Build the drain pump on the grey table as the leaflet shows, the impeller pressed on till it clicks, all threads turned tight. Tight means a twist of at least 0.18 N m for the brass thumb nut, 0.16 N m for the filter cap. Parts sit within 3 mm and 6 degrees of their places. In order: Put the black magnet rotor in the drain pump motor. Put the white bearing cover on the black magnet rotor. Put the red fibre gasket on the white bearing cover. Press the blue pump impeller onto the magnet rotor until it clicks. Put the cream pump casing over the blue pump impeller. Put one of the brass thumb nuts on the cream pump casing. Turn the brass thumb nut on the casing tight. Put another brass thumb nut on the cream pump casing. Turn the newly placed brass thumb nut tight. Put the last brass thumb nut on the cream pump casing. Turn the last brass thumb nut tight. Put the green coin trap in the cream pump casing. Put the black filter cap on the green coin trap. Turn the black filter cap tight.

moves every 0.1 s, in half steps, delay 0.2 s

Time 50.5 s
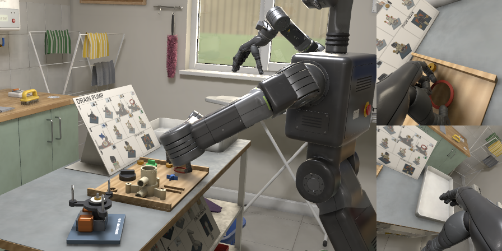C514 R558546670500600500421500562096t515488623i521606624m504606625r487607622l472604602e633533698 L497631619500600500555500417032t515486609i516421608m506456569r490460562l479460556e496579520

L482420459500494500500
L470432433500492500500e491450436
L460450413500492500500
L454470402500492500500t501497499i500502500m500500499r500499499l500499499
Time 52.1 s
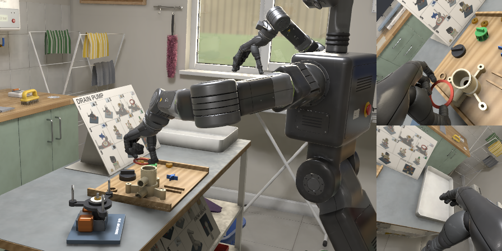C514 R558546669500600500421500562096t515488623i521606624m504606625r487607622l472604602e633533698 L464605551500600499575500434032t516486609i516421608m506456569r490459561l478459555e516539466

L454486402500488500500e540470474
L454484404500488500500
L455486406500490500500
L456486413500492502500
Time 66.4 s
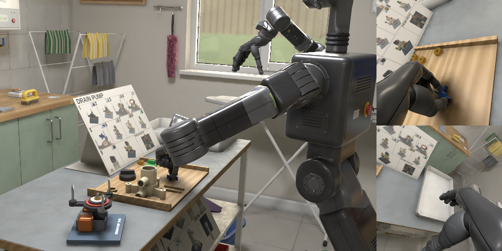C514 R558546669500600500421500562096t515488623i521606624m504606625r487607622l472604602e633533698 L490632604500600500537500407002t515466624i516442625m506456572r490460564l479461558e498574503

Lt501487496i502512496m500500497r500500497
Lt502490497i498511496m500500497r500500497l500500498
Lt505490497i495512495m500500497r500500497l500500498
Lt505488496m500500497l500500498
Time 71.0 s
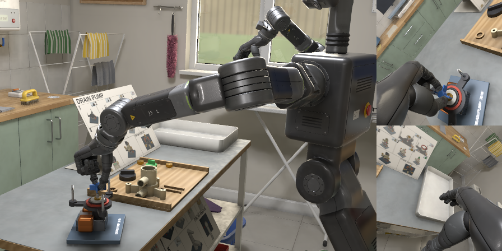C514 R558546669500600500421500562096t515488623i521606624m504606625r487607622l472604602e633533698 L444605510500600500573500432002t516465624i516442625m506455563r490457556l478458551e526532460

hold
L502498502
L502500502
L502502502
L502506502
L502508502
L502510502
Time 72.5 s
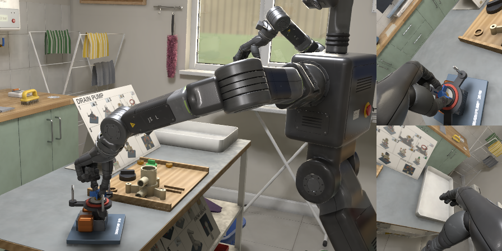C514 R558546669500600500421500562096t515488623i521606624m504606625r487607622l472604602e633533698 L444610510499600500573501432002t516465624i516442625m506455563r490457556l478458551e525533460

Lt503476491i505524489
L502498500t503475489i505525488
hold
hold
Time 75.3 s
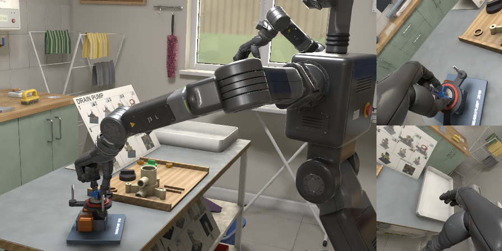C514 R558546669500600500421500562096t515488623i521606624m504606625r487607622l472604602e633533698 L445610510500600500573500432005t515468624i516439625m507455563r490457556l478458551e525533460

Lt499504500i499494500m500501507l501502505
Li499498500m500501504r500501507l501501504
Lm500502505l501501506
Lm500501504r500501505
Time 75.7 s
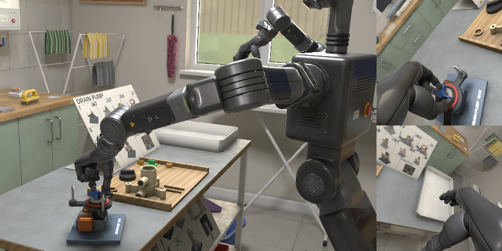C514 R558546669500600500421500562096t515488623i521606624m504606625r487607622l472604602e633533698 L444610510500600500574500432013t515473624i515433625m507456568r490459561l479460555e525533460

L502496502r500500502l500501503
L502490502r500500501
L500482502m500499502l500500501
L500474502
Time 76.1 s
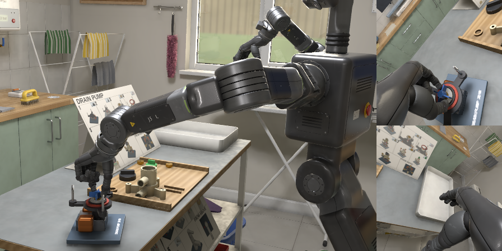C514 R558546669500600500421500562096t515488623i521606624m504606625r487607622l472604602e633533698 L444610510500600500573500432012t515473624i515434625m507458572r490459566l479461559e525533460

L502470502
L502470502m499499501
L502474502
L502482502m500500501
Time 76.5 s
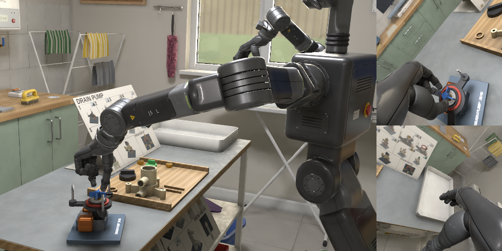C514 R558546669500600500421500562096t515488623i521606624m504606625r487607622l472604602e633533698 L444604510500600500574500432013t515473624i515434625m506457574r490459566l479461559e526532459

hold
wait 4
Lt500504502i500494502m499500504
Lt500516503i500481503m499496521
Lt500529501i505470501m498475542
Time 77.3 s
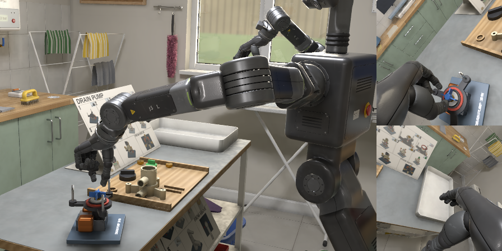C514 R558546669500600500421500562096t515488623i521606624m504606625r487607622l472604602e633533698 L444602510500600500573500432013t515473624i515433625m507457575r490459566l479461559e527531459

Lt500532498i506472498m499450545
Lt500524496i506480496m500444527
Li505490497m502466507
Lm502482500
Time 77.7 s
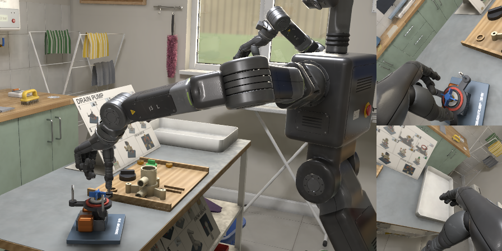C514 R558546669500600500421500562096t515488623i521606624m504606625r487607622l472604602e633533698 L444602510500600500573500432077t515504625i520401626m504422623r490459566l479461559e527531459

hold
hold
L506496511500502500500t500491502i500502500m500506500
L511494524t500485502i500508500m500511500
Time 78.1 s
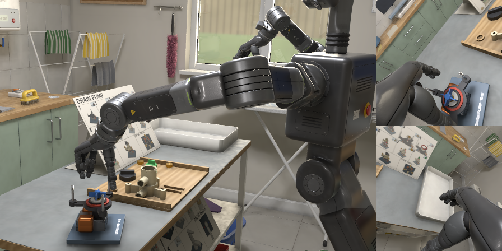C514 R558546669500600500421500562096t515488623i521606624m504606625r487607622l472604602e633533698 L444602510500600500573500432096t515512623i523398625m506394626r490459566l479461559e527531459

L519494545500506500500t500485501i500508499m500511499
L527496561500512500500t500489500i500506499m500511500
L536500580500520500500t500497500i500507499m500510500
L541502593500524500500t500496500i500504500m500505500
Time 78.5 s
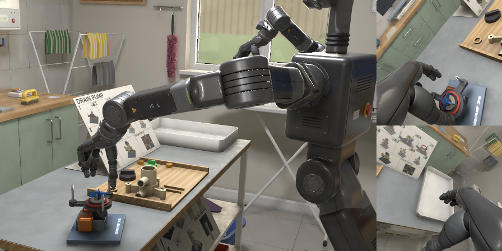C514 R558546669500600500421500562096t515488623i521606624m504606625r487607622l472604602e633533698 L447602516500600500571500430075t515497625i523407626m506406625r490459566l479461559e526531460

L543502602500528500500i500504500m500504500
L547502606500532500500i500501500
L547502606500534500500t501486499i500507500m500508499r500500498l500500498
L545500604500534500500t500499500i500501500m500501500r500500501l501500500
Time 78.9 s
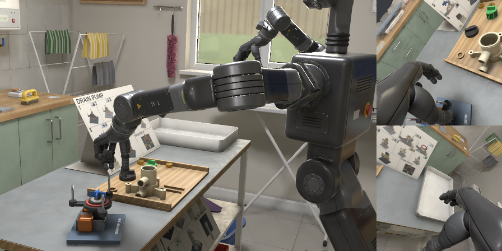C514 R558546669500600500421500562096t515488623i521606624m504606625r487607622l472604602e633533698 L455602534500600500558500419064t515492625i523412625m506414625r490459566l479461559e521535463

L544500598500532500500t500502500i501501500l500500501
L541500591500528500500r500500501
L536500580500522500500
L532500572500518500500m500499500
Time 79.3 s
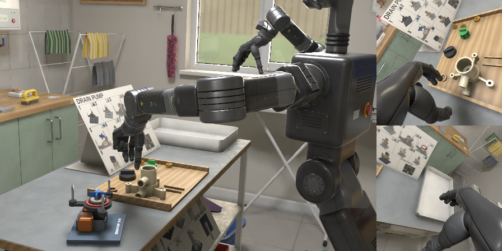C514 R558546669500600500421500562096t515488623i521606624m504606625r487607622l472604602e633533698 L464603555500600500538500407059t515490625i524415626m506416625r490459566l479461559e513543469

L528500559500514500500
L523502548502510500500
L516508531502506500500
L509516518
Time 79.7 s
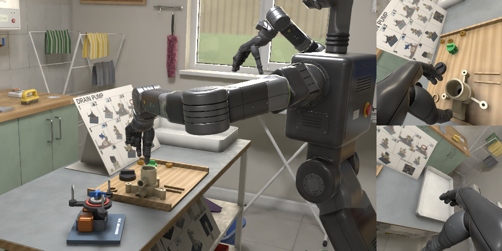C514 R558546669500600500421500562096t515488623i521606624m504606625r487607622l472604602e633533698 L470604568500600499526499404061t515491625i524415626m506415625r490459566l478461560e507550475

L505512505
hold
L502498500
hold
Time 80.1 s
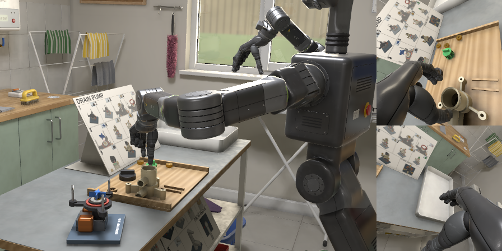C514 R558546669500600500421500562096t515488623i521606624m504606625r487607622l472604602e633533698 L471606571500600500525500403061t515491625i524415626m506415625r490459566l478461560e506551477

hold
L502508500
L504518501
L504528501
L502530500
L502528500
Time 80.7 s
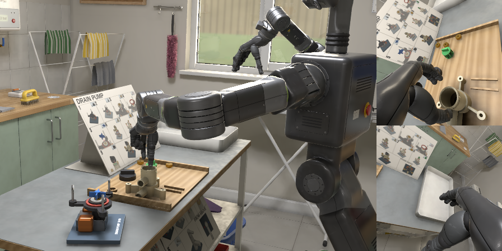C514 R558546669500600500421500562096t515488623i521606624m504606625r487607622l472604602e633533698 L471609571500600500525500403061t515491625i524415626m506415625r490459566l478461560e506552477

L502520502500502500500
L502516500
L502512500
L502506500
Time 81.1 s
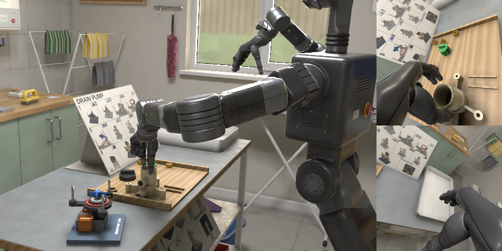C514 R558546669500600500421500562096t515488623i521606624m504606625r487607622l472604602e633533698 L471614572500600500524500403061t515491625i524415626m506415625r490459566l478461560e506553478

hold
hold
Lt500496500i500505500m500505500
hold
Lt500496500i500505500m500505500
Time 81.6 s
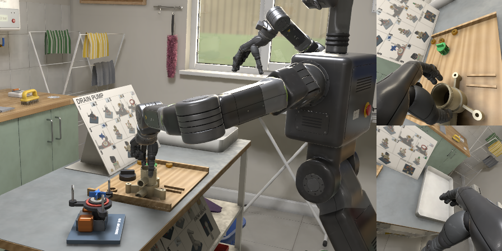C514 R558546669500600500421500562096t515488623i521606624m504606625r487607622l472604602e633533698 L472616572500600500524500403061t515491625i524415626m506415625r490459566l478461560e506554478

Lt500496500i500505500m500505500
Lt500496500i500505500m500505500
Lt500496500i500505500m500505500
Lt500496500i500506500m500505500
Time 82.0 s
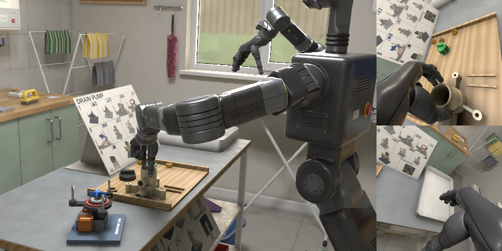C514 R558546669500600500421500562096t515488623i521606624m504606625r487607622l472604602e633533698 L472616572500600500524500403049t515487625i524422626m506422626r490459566l478461560e506554478

Lt500499500i499501500m500501500
Lt501492499i499503499m500503499r500500499l501500499
Lt501483497i499506499m500506498r500500497l501500497
Lt501478496i499510498m500509497
Lt501480496m500509497r500500497l501500497
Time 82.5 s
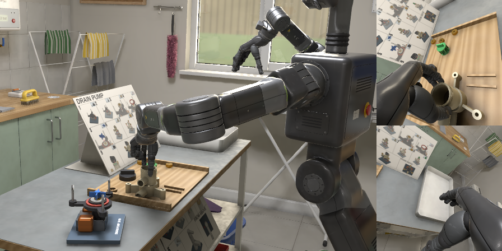C514 R558546669500600500421500562096t515488623i521606624m504606625r487607622l472604602e633533698 L472616572500600500524500403044t515485625i524425625m506425626r490459565l479461559e506554478

L502498500t501479496i499512498m500512497r500500497l501500498
Ll500500498
Lr500500497l500500498
hold
Lm499511497r500500497l500499498
hold
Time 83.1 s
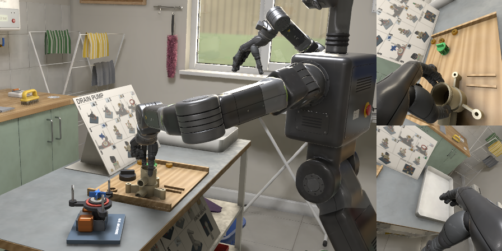C514 R558546669500600500421500562096t515488623i521606624m504606625r487607622l472604602e633533698 L472616572500600500524500403042t515483624i524426625m506426625r491460559l479460554e506554478

hold
Lr499499498l500499498
hold
L502498498
Lr500498499l500499499
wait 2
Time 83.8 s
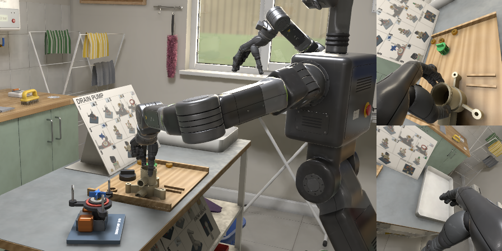C514 R558546669500600500421500562096t515488623i521606624m504606625r487607622l472604602e633533698 L472616571500600500524500403042t515483624i524426625m506426625r490458556l478458551e506554477

L502484500
L500468500
L500446500
L500430498500498500500
L497414491500492500500
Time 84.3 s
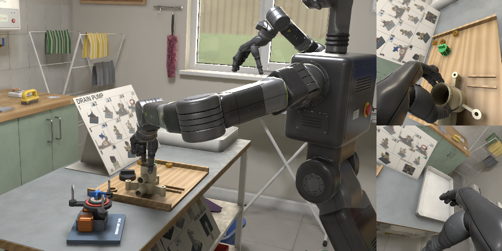C514 R558546669500600500421500562096t515488623i521606624m504606625r487607622l472604602e633533698 L471611571500600500524500403042t515483624i524426625m506426625r490457556l478458551e506552477

L492408483500486500500
L490416474500476500500
L488430470500466500500
L487446466498460500500
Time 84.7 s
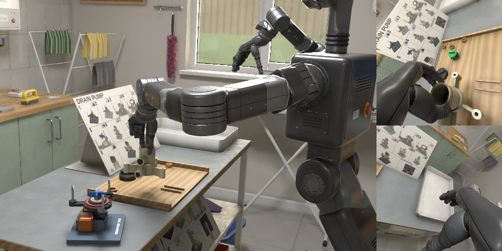C514 R558546669500600500421500562096t515488623i521606624m504606625r487607622l472604602e633533698 L470594568500600500533500406042t515483624i524426625m506426625r490457556l478458551e508547474

L483456463498460500500
L483466463500462500500
L484472461500462500500
L484478461500460500500
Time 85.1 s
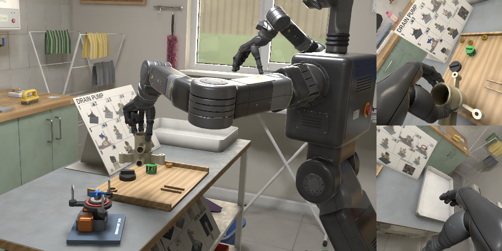C514 R558546669500600500421500562096t515488623i521606624m504606625r487607622l472604602e633533698 L467585560500600500558500418042t515483624i524426625m506426625r490457556l478458551e512542469

L484482461500460500500
L484484461498460500500
L484488461498460502500
L485492463500462502500
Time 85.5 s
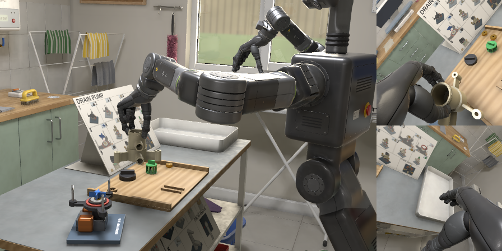C514 R558546669500600500421500562096t515488623i521606624m504606625r487607622l472604602e633533698 L462581551501600500580499440042t515483624i524426625m506426625r490457556l478458551e516539466

L485494463500462500500
L484496461498460500500
L483496463498460500500
L483498463498462500500
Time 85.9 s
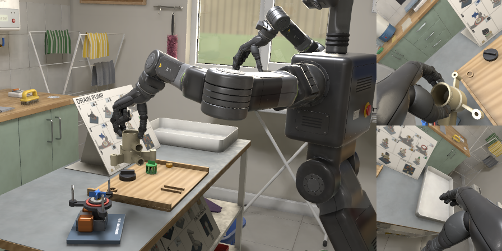C514 R558546669500600500421500562096t515488623i521606624m504606625r487607622l472604602e633533698 L459581543500600500594500465042t515483624i524426625m506426625r490457556l478458551e518537464

L483498463500462500500
L484500461500460502500
L486500461498460502500
L486498461498460500500
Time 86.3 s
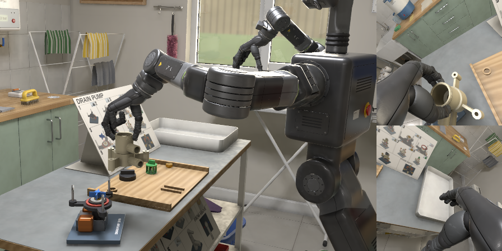C514 R558546669500600500421500562096t515488623i521606624m504606625r487607622l472604602e633533698 L456581536500600501599500488042t515483624i524426625m506426625r490457556l478458551e519536464

L484498461500462500500
L482498461500462500500
L482498459498460500500
L482498457498460500500
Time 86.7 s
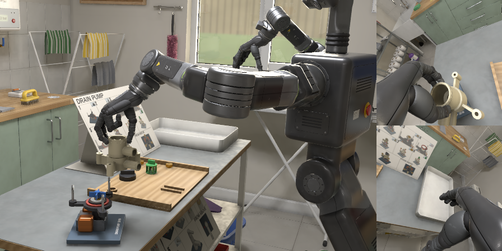C514 R558546669500600500421500562096t515488623i521606624m504606625r487607622l472604602e633533698 L452581528500600500599500516042t515483624i524426625m506426625r490457556l478458551e519537464

L481498455500462500500
L477498450500462500500
L477498448498462500500
L479500450498468500500
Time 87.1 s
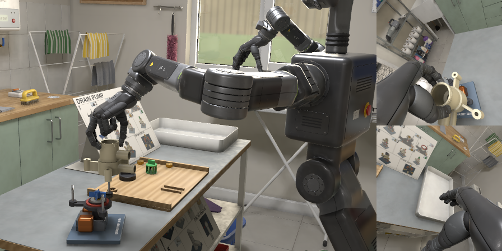C514 R558546669500600500421500562096t515488623i521606624m504606625r487607622l472604602e633533698 L447581517501600501589499545042t515483624i524426625m506426625r490457556l478458551e518537465

L482502457498474502500
L490508472498482502500
L496514487500488500500
L500510498
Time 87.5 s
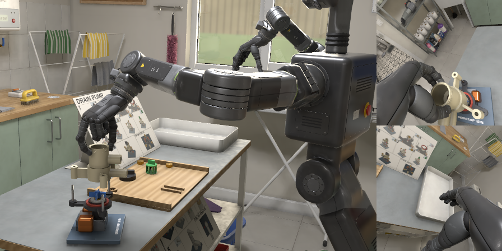C514 R558546669500600500421500562096t515488623i521606624m504606625r487607622l472604602e633533698 L444583509500600500581500559042t515483624i524426625m506426625r490457556l478458551e517538465

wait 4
L502498502
L501498504
hold
L499498506500502500500
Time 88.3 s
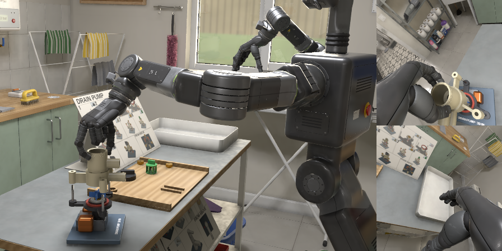C514 R558546669500600500421500562096t515488623i521606624m504606625r487607622l472604602e633533698 L444584509501600500580499560042t515483624i524426625m506426625r490457556l478458551e517538465

L499500504
L502504502
L502508500
L502510502
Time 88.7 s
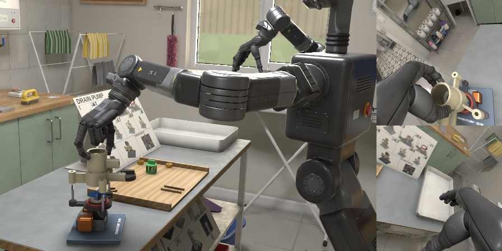C514 R558546669500600500421500562096t515488623i521606624m504606625r487607622l472604602e633533698 L443585510501600500580499560042t515483624i524426625m506426625r490457556l478458551e517538466

L502510502
L502508502
L502508500
L502508500
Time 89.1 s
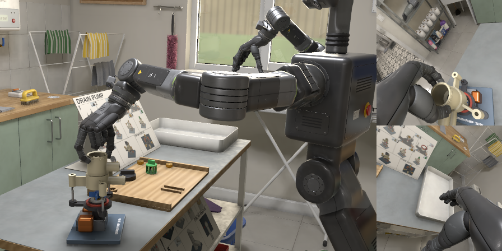C514 R558546669500600500421500562096t515488623i521606624m504606625r487607622l472604602e633533698 L443587510501600500580499560042t515483624i524426625m506426625r490457556l478458551e517538466

L502508500
L502508502
L502508502
L502508502i498512498m501510497
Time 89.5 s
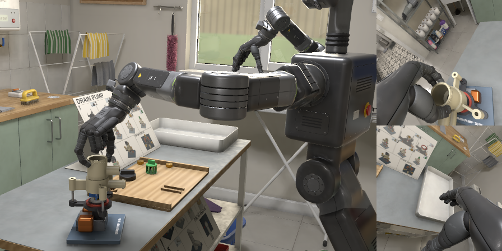C514 R558546669500600500421500562096t515488623i521606624m504606625r487607622l472604602e633533698 L443590509501600500580499560042t515483624i524426625m506426625r490457556l478458551e517538466

L502508500
L502508500
L502508500
L502508502
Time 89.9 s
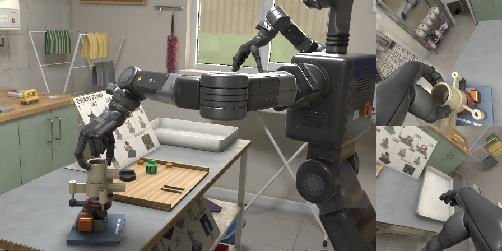C514 R558546669500600500421500562096t515488623i521606624m504606625r487607622l472604602e633533698 L443592510501600500580499560042t515484624i524426626m507426625r490457556l478458551e517539466

L502508502
L502508502
L502510500
L504510501
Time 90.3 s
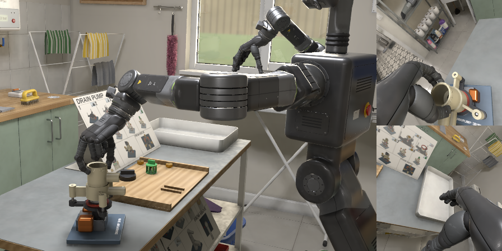C514 R558546669500600500421500562096t515488623i521606624m504606625r487607622l472604602e633533698 L443594510501600500580499560042t515484624i524426626m507426625r490457556l478458551e517539466

L502508500
L502508502
L502506502
hold
